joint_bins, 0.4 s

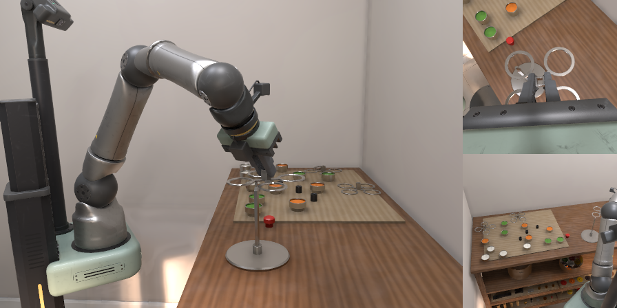R joints 46 26 -38 83 51 92 65, 326 -451 222, 56 27 -79, 44 -90 1, 15. Torso joints 387. Base. Camera -73 -1094 406, 44 88 -19, 89 -45 -3

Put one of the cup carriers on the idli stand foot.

131 129 128 127 127 131 125 18 128 128 128 128
